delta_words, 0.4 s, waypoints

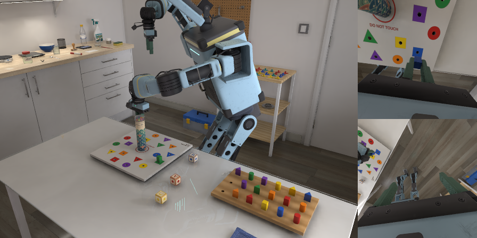R -180 353 1774, 0 100 0, -24 0 97, 110. L -220 681 1450, 1 100 0, -75 0 66, 18. Base. Camera 778, -1 42 91, 100 1 0

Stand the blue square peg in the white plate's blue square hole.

L down 15 close 18 B500500500
